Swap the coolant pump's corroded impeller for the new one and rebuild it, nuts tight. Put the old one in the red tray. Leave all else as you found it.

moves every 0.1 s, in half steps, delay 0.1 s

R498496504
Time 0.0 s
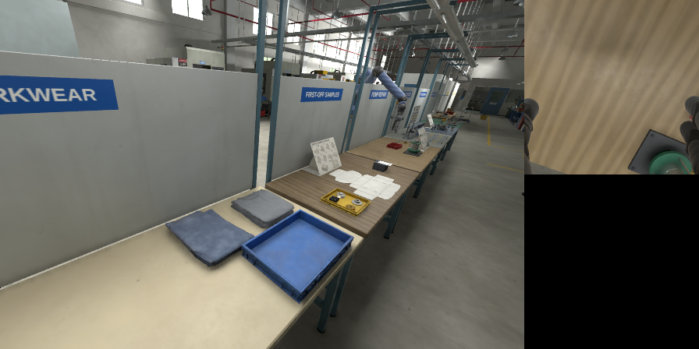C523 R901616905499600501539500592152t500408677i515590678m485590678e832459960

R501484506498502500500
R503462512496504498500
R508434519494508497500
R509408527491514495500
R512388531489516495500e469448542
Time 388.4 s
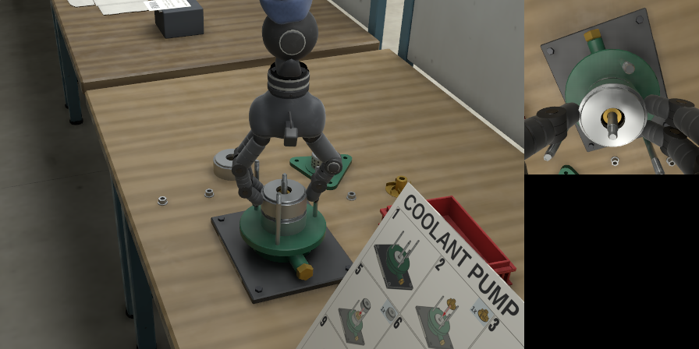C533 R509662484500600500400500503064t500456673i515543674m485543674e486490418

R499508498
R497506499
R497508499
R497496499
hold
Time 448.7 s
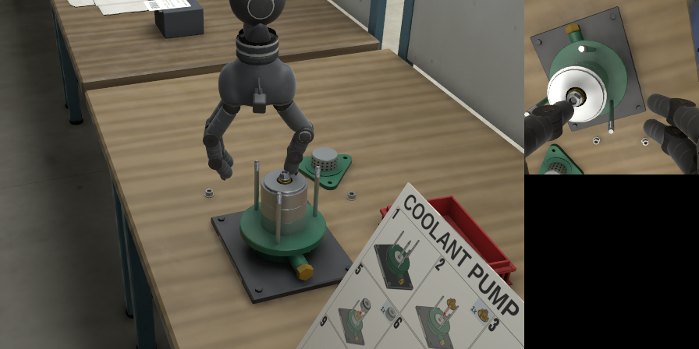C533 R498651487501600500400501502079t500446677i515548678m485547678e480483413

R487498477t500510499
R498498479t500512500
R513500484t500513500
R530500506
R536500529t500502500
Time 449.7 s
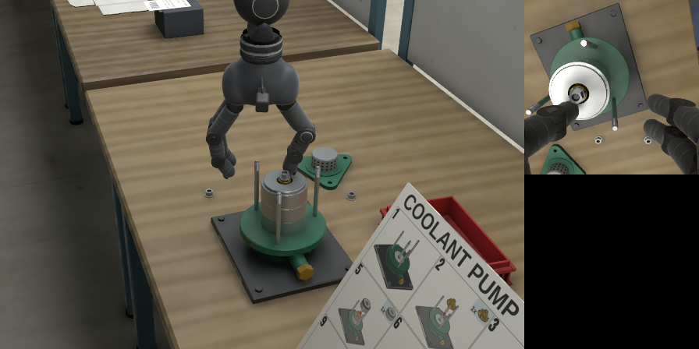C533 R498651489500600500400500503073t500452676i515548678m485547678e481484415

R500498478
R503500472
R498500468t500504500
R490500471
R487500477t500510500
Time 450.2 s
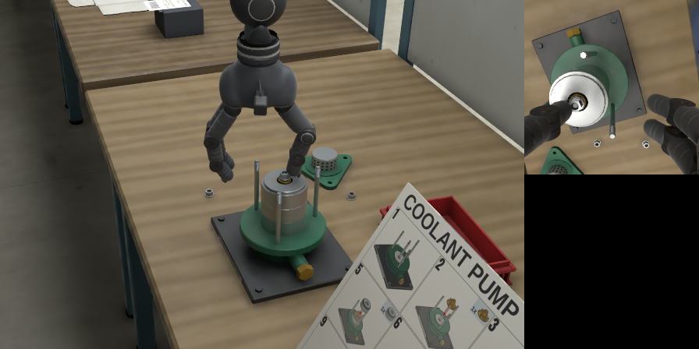C533 R498651485501600500400501502081t500444676i515548678m485547678e479482413

R498500479t500511500
R513498484t500512500
R530498506t500509500
R536498529t500502500
R504500546t500497500
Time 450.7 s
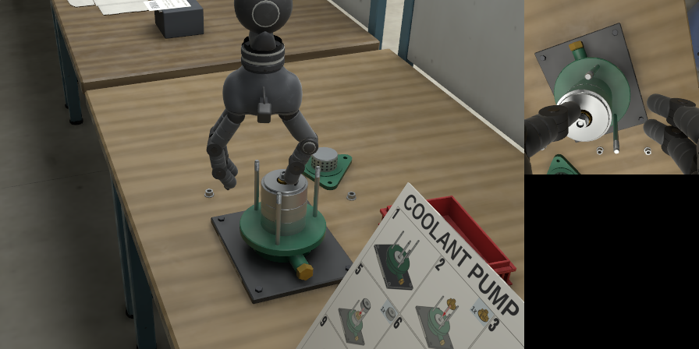C533 R501651481500600500400500503069t500456677i515548678m485547678e479481411

R466498544t500495500
R457498519
R473496491
R492496481e500506486
R500498478e501506487
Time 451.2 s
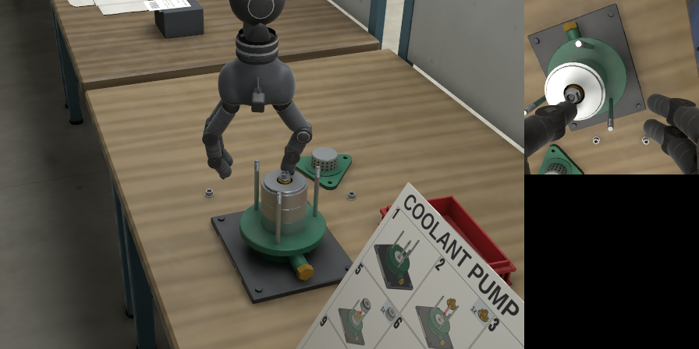C533 R497651488500600500400500503076t500450677i515548678m485547678e481483415

R501500473
R498500468t500504500
R490500471
R486500475t500509500
R498500479t500511500
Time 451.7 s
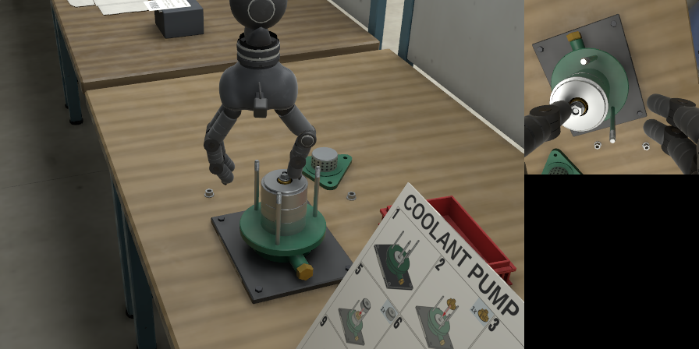C533 R498651484501600500400501502081t500444677i515548678m485547678e479482412

R513500484t500512500
R530498506t500509499
R540498529t500501500
R529498526t500496500
Rt500495500
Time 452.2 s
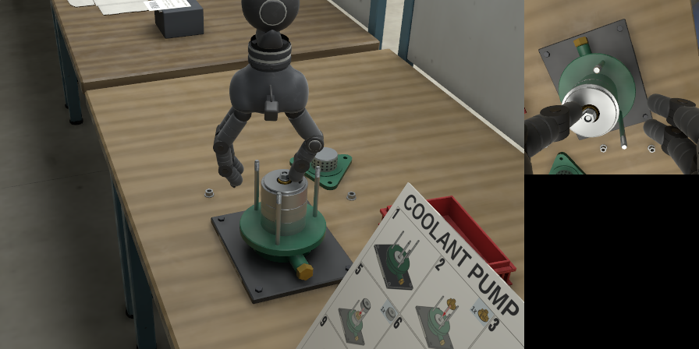C533 R503651483500600500400500503069t500456676i515548678m485547678e480483412

hold
hold
R497496499
R495498503
R474500519
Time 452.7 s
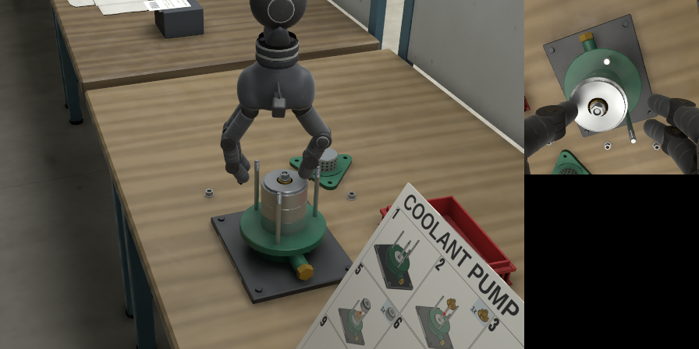C533 R504651485500600500400500503074t500452676i515548678m485547678e480483413

R453498531
R456498517
R473496496
R493496483
R500498478
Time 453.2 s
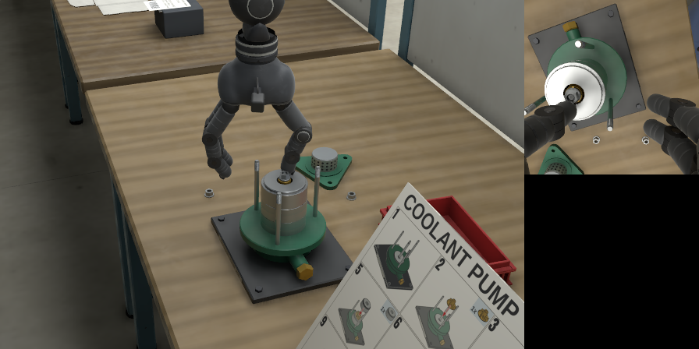C533 R497651488500600500400500503076t500449676i515548678m485547678e481484414

R501500473
R498500468t500504501
R490502471
R487502477t500509500
R498502479t500511500
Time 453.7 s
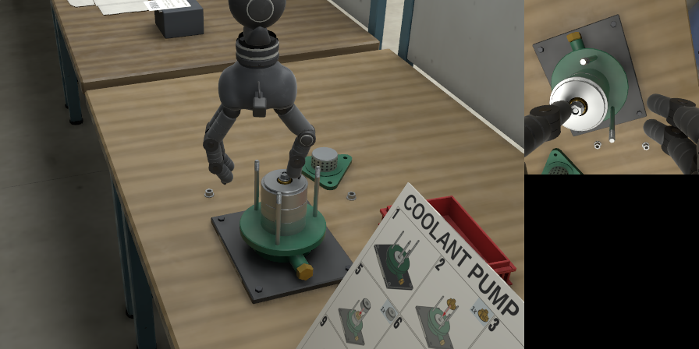C533 R498651484501600500400501502081t500444677i515548678m485547678e479482412

R516500485t500512500
R533498507t500509500
R535498532t500501500
R502498544t500496500
R465498542
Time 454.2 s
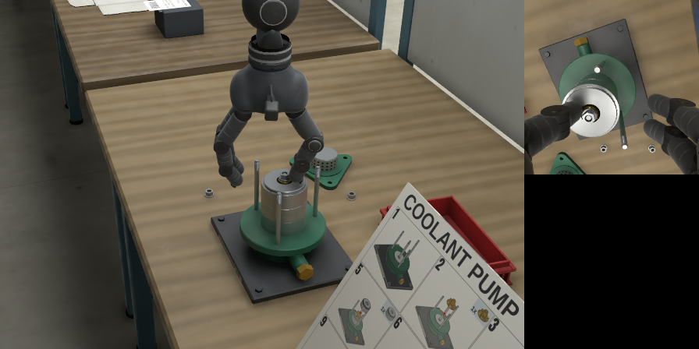C533 R503651484500600500400500503069t500456677i515548678m485547678e480483413

R457498519t500497500
R472496494t500498500
R492496481
R502498477
R501500473
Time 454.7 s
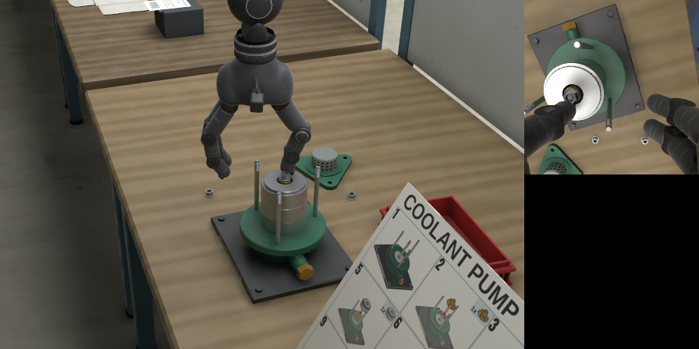C533 R497651488500600500400500502076t500449677i515548678m485547678e481483414

R498500468t500504499
R490500471
R487500477t500509500
R498500479t500510500
R513500484t500511500
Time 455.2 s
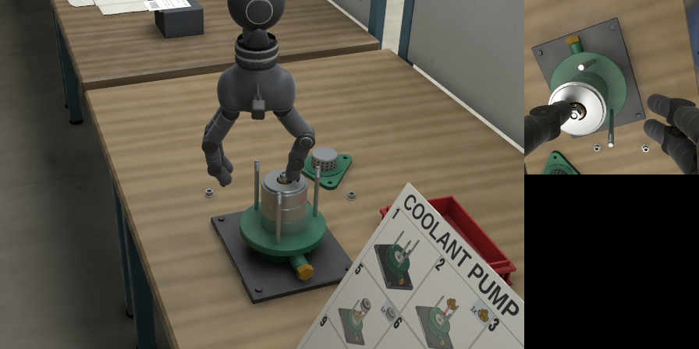C533 R498651482501600500400501503080t500446676i515548678m485547678e479481412

R532500508t500508499e515518505
R537500531t500501500
R502498544t500496500
R464498540
R457496519
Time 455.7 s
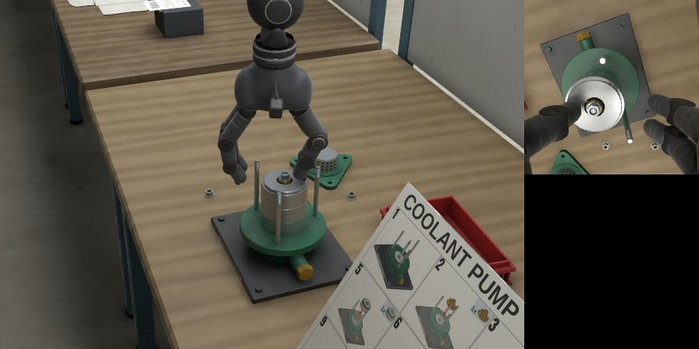C533 R503651486500600500400500503071t500454676i515548678m485547678e481484413

R472496494
R492496481
R502498477
R502500475
R497502471t500502501
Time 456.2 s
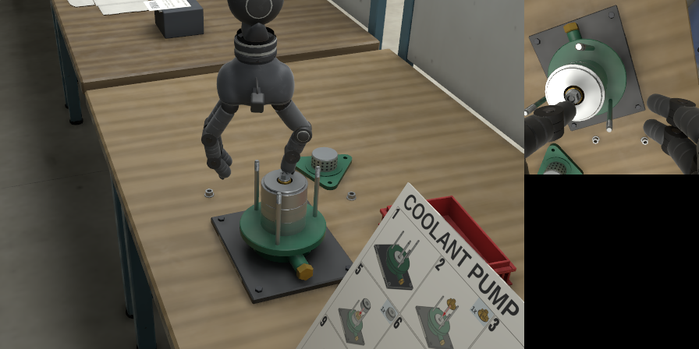C533 R498650488501600500400501502076t500450676i515548678m485547678e481483414

R491504472t500504501
R489504476t500506501
R500504478t500508501
R515504483t500509500
R530500506t500507500
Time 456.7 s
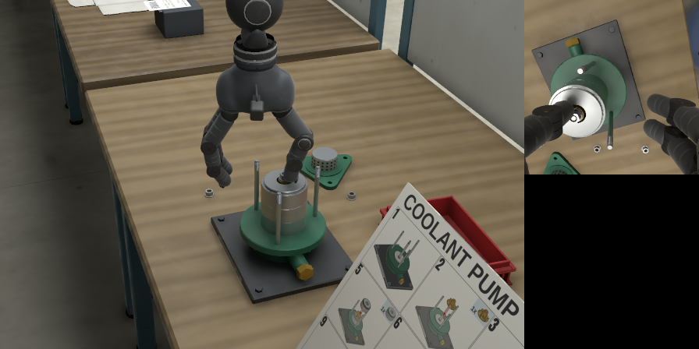C533 R498651481501600500400501503076t500449677i515548678m485547678e478481411

R534498530t500501499
R502498544t500497500
R465498542
R457496519
R472494494
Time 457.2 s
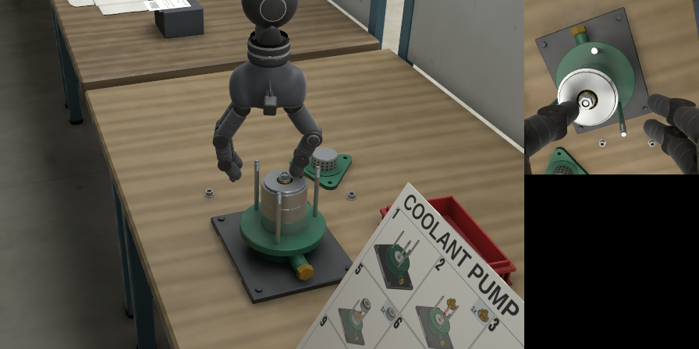C533 R500651488500600500400500503073t500452677i515548678m485547678e482484415

R491496482
R500498478t500501499
R501500473t500502499
R498502468
R493504471t500504500
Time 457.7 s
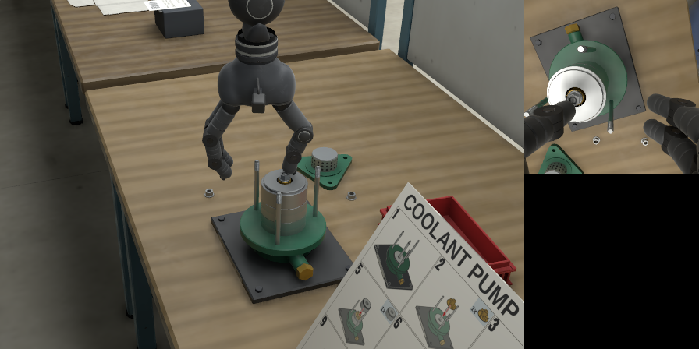C533 R498650486501600500400501502078t500448676i515548678m485547678e479482413

R489506476t500506500
R501504480t500507501
R516502485t500508501
R532500508
R534498530t500499500
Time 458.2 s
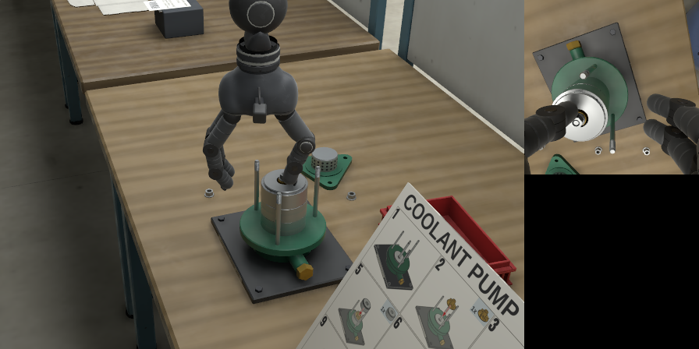C533 R499651481501600500400501503072t500453677i515548678m485547678e478481411

R502498544
R464496543t500497500
R457496519
R474496493
R492498481e500506486
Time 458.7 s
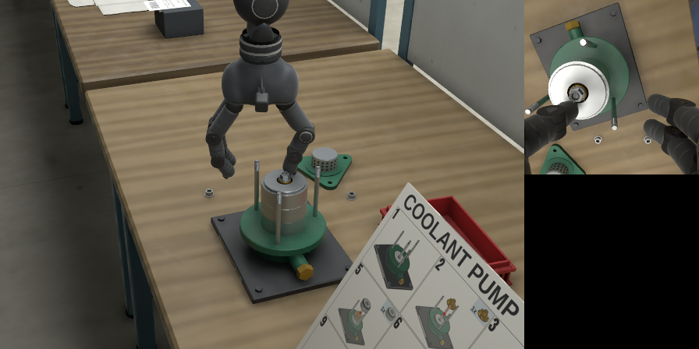C533 R498651489500600500400500503075t500450677i515548678m485547678e481483415

R500498478
R501500473
R496502469t500505500
R490502473
R487502477t500509500
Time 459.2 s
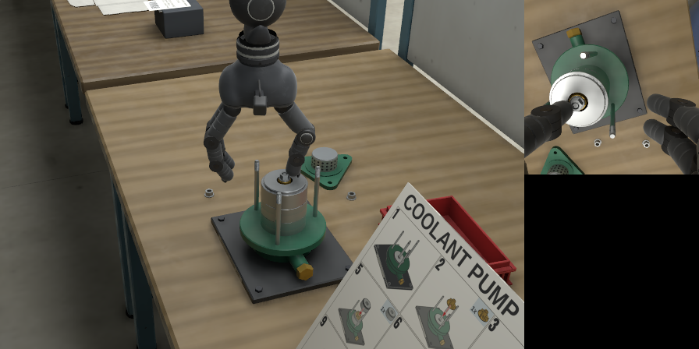C533 R498651485501600500400501502080t500445677i515548678m485547678e480483412

R500502481t500510499
R513502484t500511499
R530500506t500508499
R539498527t500501500
R529498526t500496501
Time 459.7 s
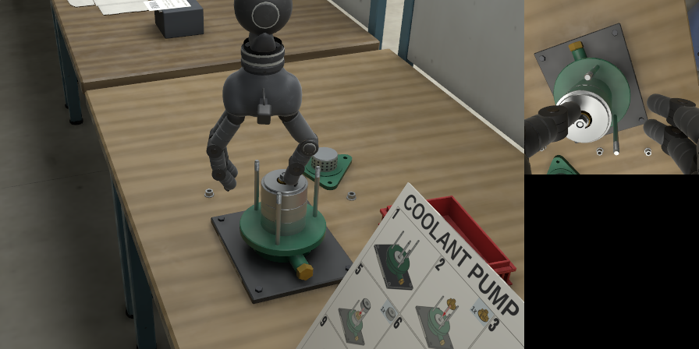C533 R502651482500600500400500503069t500456676i515548678m485547678e480483412

hold
hold
Rt500498500
hold
hold
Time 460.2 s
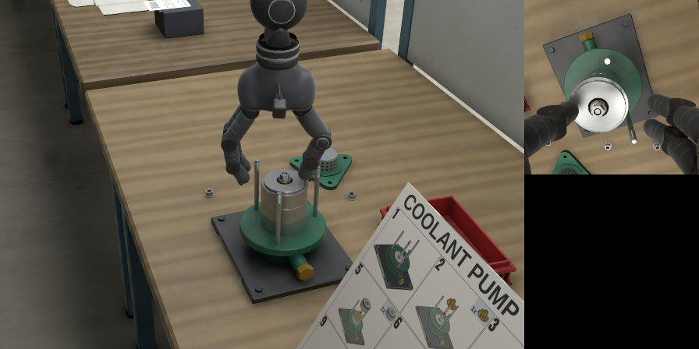C533 R504651485500600500400500503074t500452677i515548678m485547678e481484413

R503498498t500507491i500492489m500492488
R508498495t500511486i500488484m500488483
R512496492t500512484i500488485m500489485
R512496492t500510490i500490492m500489492
R512496492i500490497m500489497
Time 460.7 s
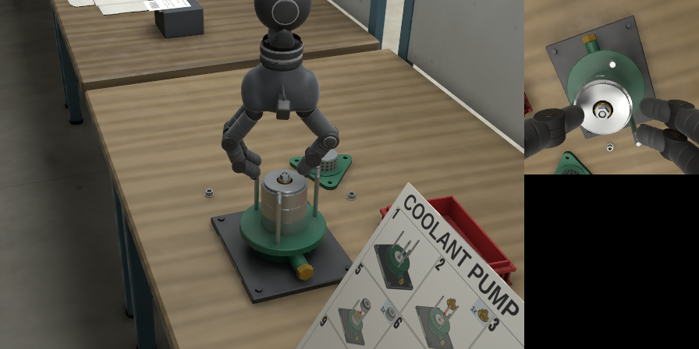C533 R506651484500600500400500503050t500462664i515535663m485535663e481483413

R510498493i500494499m500494499
R505500497t500502500i500494500m500495500
R499504498t500505500i500495500m500495500
R497504499500496500500t500507500m500496500
R497506499500492500500t500505500
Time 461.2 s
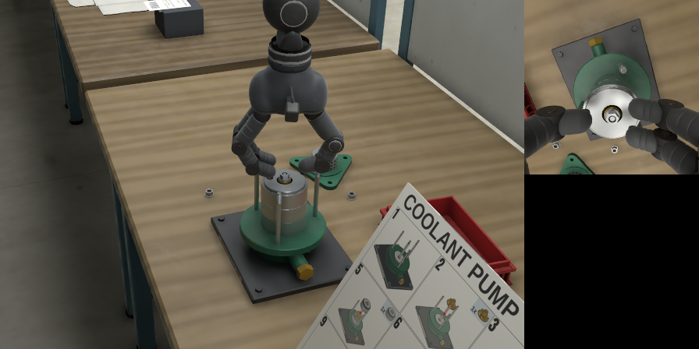C533 R509652483500600500400500503031t500470659i515524661m485524660e481484413

R499506498500488500500t500503500
R500506500500484500500t500499499i500498499m500499499
R500506500502480499500t500501499i500497499m500497499
R498506501501480497500i500499500m500499500
R497506499499482498500t500503499i500498499m500498499
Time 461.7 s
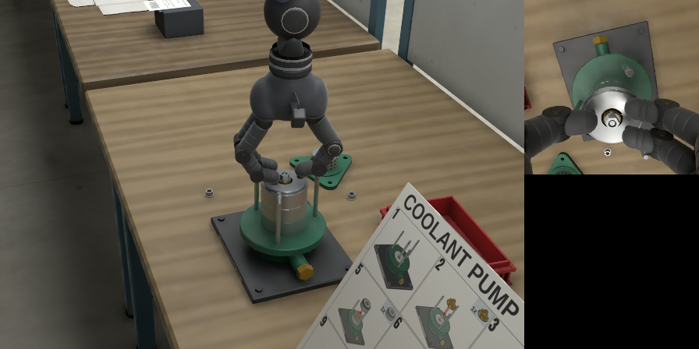C533 R509654483500600500400500491024t500475658i515521660m485521659e482484414

R498504501500484500500t500501501i500501501m500501501
R500500500500488500500i500501500
Rt500500501
R499498498500498500500i500501500m500501500
R497498499
